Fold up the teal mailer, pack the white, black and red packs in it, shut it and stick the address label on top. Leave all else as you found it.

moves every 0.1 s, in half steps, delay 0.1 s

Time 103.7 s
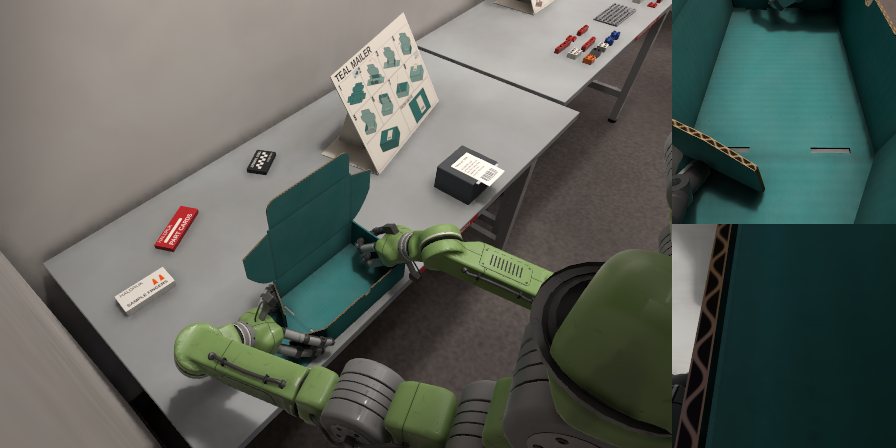C547 R513716432450564558427504432010t518488646i518514643m482511645r482488646e615683367 L474718383556559558571502429126t519589638i518410639m482438647r482575646e505661315

Li500510507
Rt500507498r500510497 Li500513507
Rm500495498
Rt501507497r500510496
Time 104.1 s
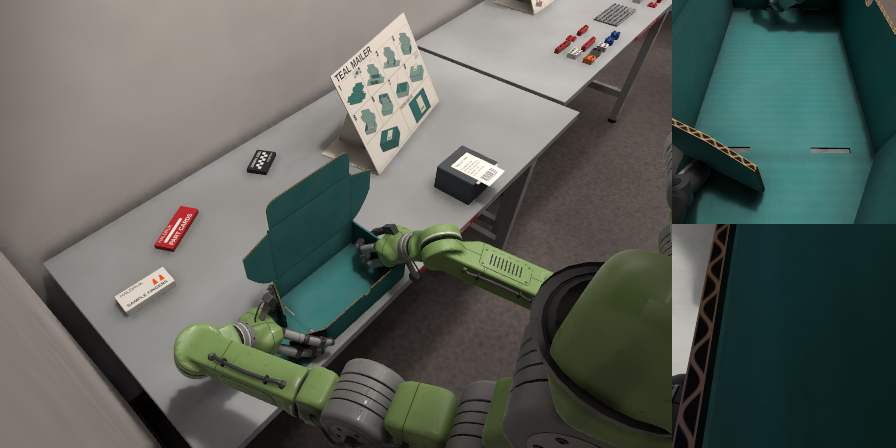C547 R513716432450565558427504432012t518487647i518515643m482509644r482487646e615683367 L474718383556559558571502430126t519589638i518411640m482438647r482575646e505661315

hold
hold
R504546505t501506498i500502501m500498499r500509497
R504550505i500503501r500508497
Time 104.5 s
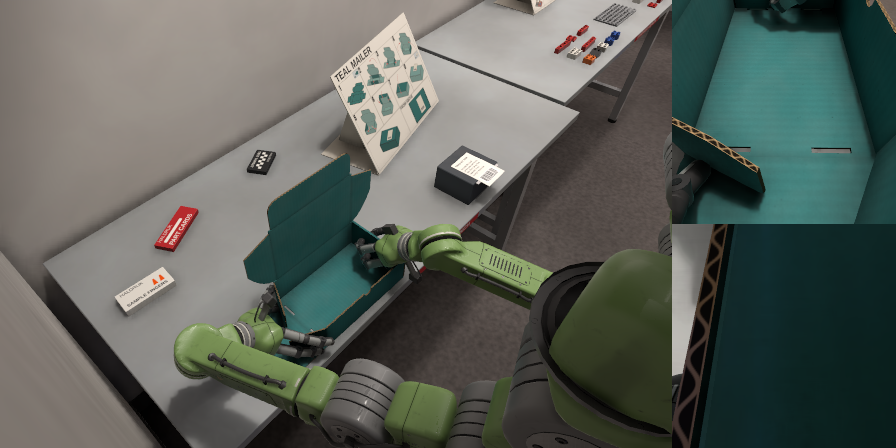C547 R513716432450564558427503432012t518487646i518515644m482509644r482487646e615683367 L474718383556559559571502430126t519589638i518412640m482438647r482575646e505661315

R504552505
Rt500506498m500499500r500508498
hold
Ri500501501
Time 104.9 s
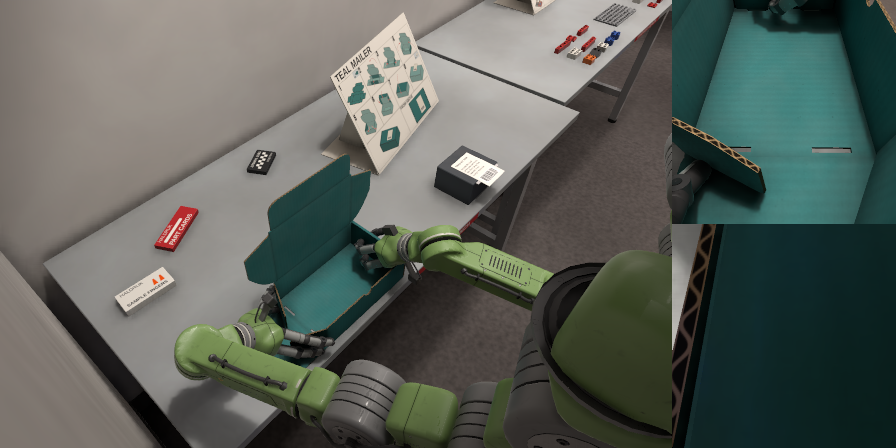C547 R513717432449564557427503432016t518485647i518517644m482509644r482486647e615683367 L474718383555559559572502430126t519589638i518412640m482439647r482576646e505661315

hold
hold
Lt499505497i500500499
R508546505 Lt498504498
Li500499498
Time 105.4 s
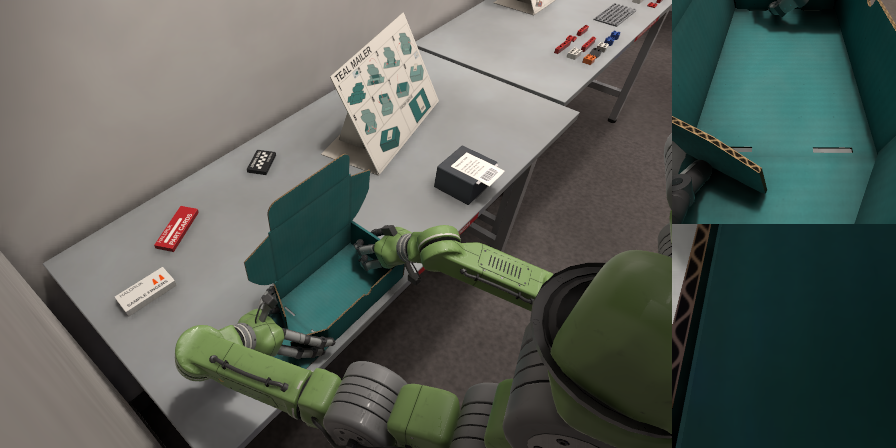C547 R513717432449564557427503432017t518485647i518518645m482509645r482486647e614683367 L474718383555559559572503431126t519592637i518412640m482439647r482576646e506661315

Lt500501500i500501500
Lt501499500
Lt502497501i500503502
hold
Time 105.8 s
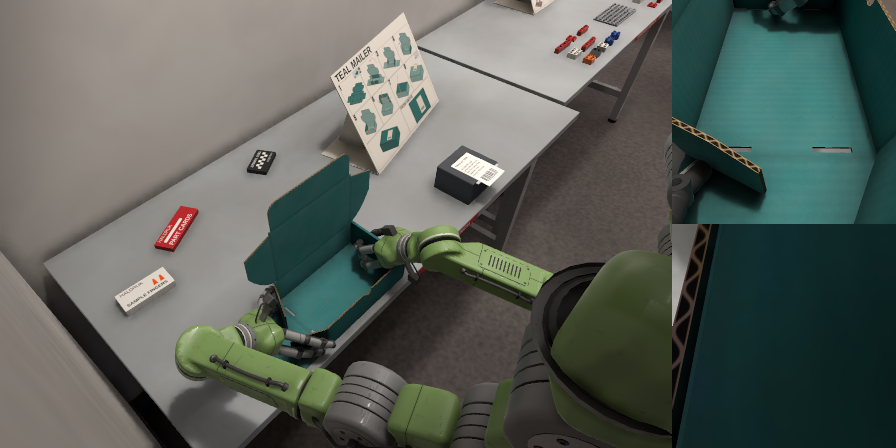C547 R513717432449564557427503432017t517485647i518518645m482509645r482486647e614683367 L474718383555559559572502430126t518592636i518412639m482439647r482576646e506661315

Lt500501500i500502503
Li500506504
Li500507505
hold
